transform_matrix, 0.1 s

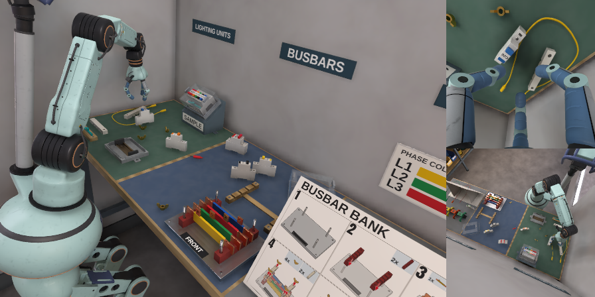R 410 347 131, 10 5 -99, -18 98 4, 50, tips 0 -33 147, 29 17 147, -29 17 147. Base. Camera -229 -891 654, 61 62 -50, 74 -66 9
matrix: -0.979 -0.176 0.100 0.410 -0.172 0.984 0.054 0.347 -0.108 0.035 -0.994 0.131; gripper: 0.050; thumb: 0.000 -0.033 0.147; index: 0.029 0.017 0.147; middle: -0.029 0.017 0.147
base: 0.000 0.000 0.000

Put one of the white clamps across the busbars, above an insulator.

matrix: -0.958 -0.283 0.042 0.424 -0.283 0.959 0.023 0.399 -0.047 0.011 -0.999 0.127; index: 0.029 0.016 0.147
